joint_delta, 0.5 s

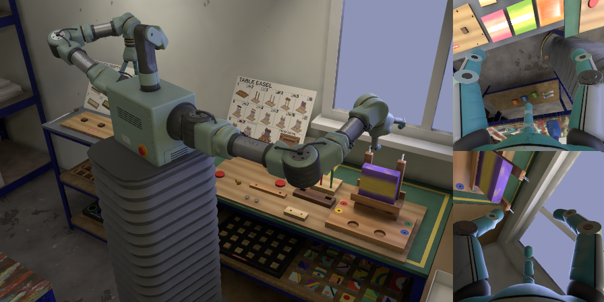R joints 87 87 -71 89 -97 66 148, 537 -560 444, 76 18 -63, 61 16 78, 92, tips 0 -54 147, 47 27 147, -47 27 147. L joints 37 113 -18 125 -102 118 -75, 243 459 440, 0 0 -100, 48 -88 0, 142, tips 0 82 147, 71 -41 147, -71 -41 147. Torso joints 464. Base. Camera -699 -1176 1131, 57 65 -50, 74 -68 -3

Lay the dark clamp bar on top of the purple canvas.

R501500501499500501499501t500500500i500500500m500500500 L498501504500501501500500 B498466593
